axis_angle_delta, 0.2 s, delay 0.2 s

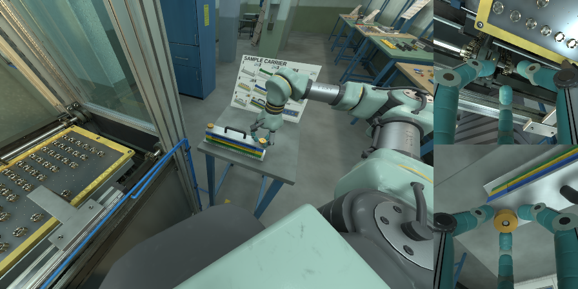R 386 -400 100, 0 0 -100, 95 -32 0, 34, tips 0 -25 146, 22 12 146, -21 12 147. L 349 470 225, 0 0 -100, 100 2 0, 32, tips 0 24 147, 21 -12 147, -20 -12 147. Base. Head -27 47. Camera 95 -36 532, 61 -31 -73, -45 -89 0

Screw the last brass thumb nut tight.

right position: 0.0 0.1 0.0; rotation: 0.00 0.01 -1.00 14.3; gripper: 1.2; thumb: 0.0 0.4 0.0; index: -0.5 -0.3 0.0; middle: 0.5 -0.3 0.0
left position: 0.0 0.0 0.0; gripper: 3.1; index: 0.0 0.0 0.0; middle: 0.1 0.1 -0.1
base: 0.0 0.0 0.0
